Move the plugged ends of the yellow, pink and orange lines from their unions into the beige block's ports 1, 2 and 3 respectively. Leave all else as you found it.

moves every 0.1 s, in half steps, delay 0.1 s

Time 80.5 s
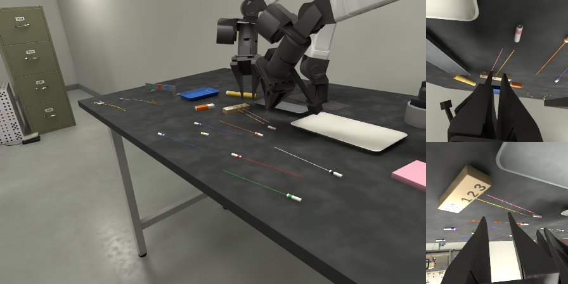C524 R522562460484586451593497464028 L532559431471573562410501457013

R465486413502652505500 L526472398506494510500
R460482410501658507500 L529470400506496510500
R467486414502660505500 L528468397506496510500
R478492420505660503500 L527468396506496510500
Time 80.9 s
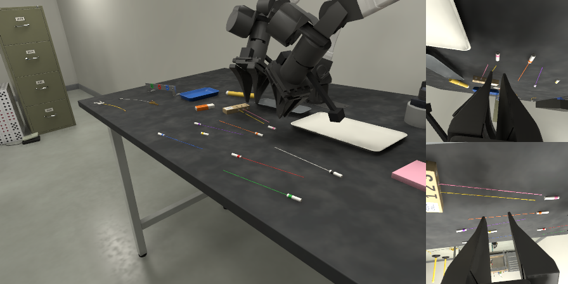C524 R521561447464587468565499424028 L537559416469574560412501453013

R478492422504660505500 L525470395506496510500
R481492422502658508500 L526476393504496509500
R492498427502656505500 L535482394503496504500
R500506432502652505500 L541488395502496501500
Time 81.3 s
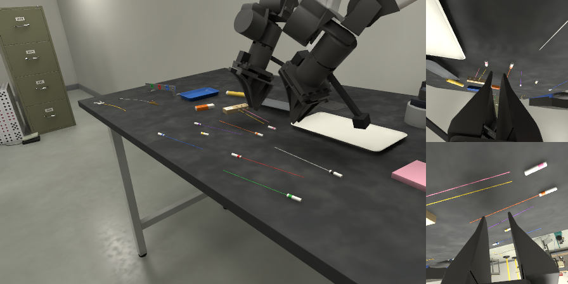C524 R520561434454589495513501401028 L541558401466574558414501449013

R509514432500650500500 L544488394500496500500
R517520432499644497500 L543488396500496500500
R519524440499634497500 L541488404
R520524450499618497500 L538490418501498498500
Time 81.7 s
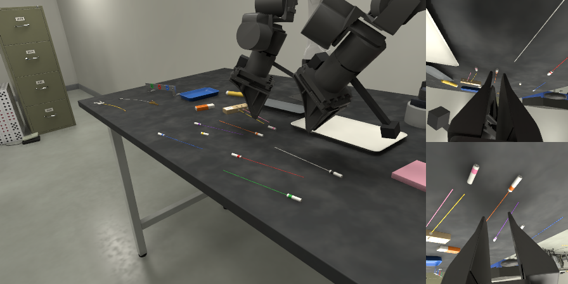C524 R520563422460590519458500409028 L545558387463574556417501445013

R519522469503594499500 L532492440
R516516484503570499500 L527494462
L522496480
R511506497
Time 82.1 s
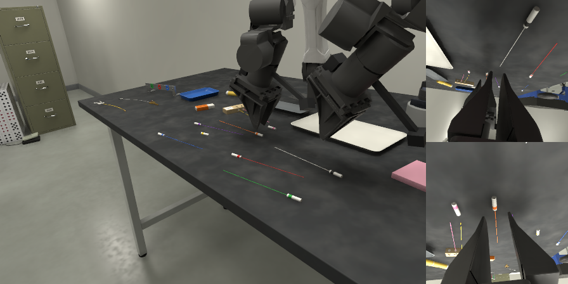C524 R521566417470590533426500433028 L547557377462575555418501443013

hold
L514492499
R506504494501506498500
R500516504504504500500
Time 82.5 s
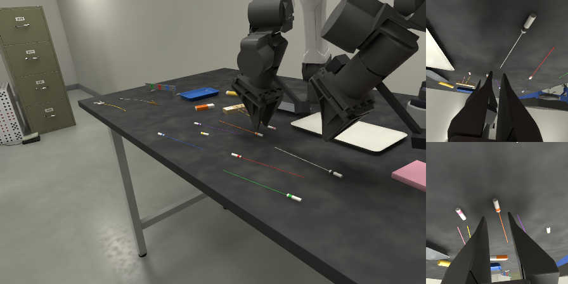C524 R522566417473590535421500439028 L548558377463575555418501443013

R495528513507504504500
R493540517509506505500
R491548520
R494554519
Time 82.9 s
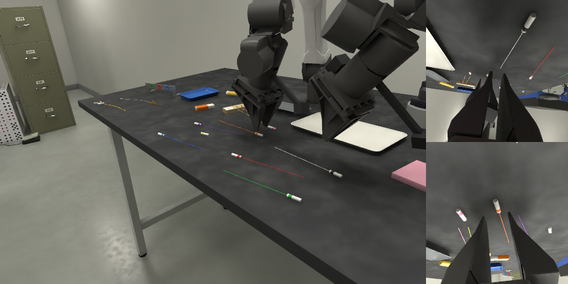C524 R521567418473589536420500440028 L548558377463575555417501444013

R496550516508504502500
R495538509
hold
R494528506
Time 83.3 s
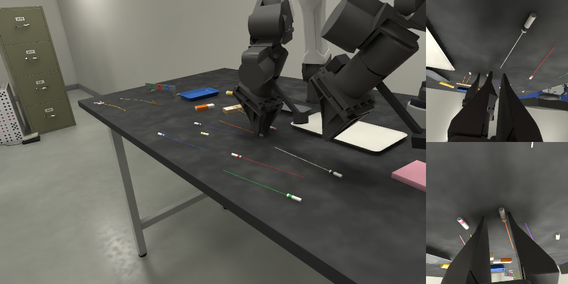C524 R522571420473588539419501441028 L548558377463575555417501444013

hold
R494528506504504502479
hold
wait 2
R504526514506502497497
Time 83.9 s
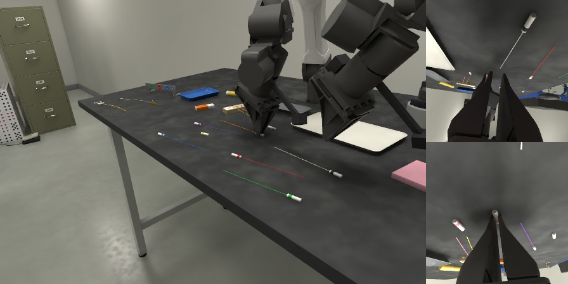C524 R521571419472588538419499441005 L548558377463575555417501444013

hold
hold
R504526514506502497509
hold
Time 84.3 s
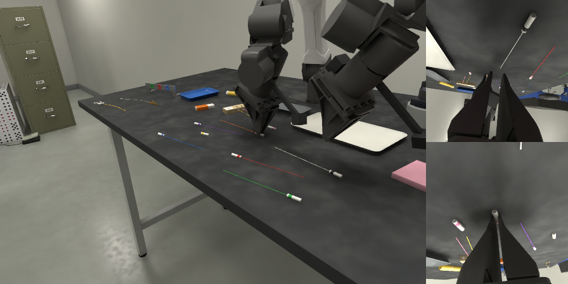C524 R520571419472588538419499441005 L548558377463575555417501444013

hold
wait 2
R501496503502502501500 L504494500502502501517
R498470495495502504500 L499494502
R498454495 L497496501501500503500
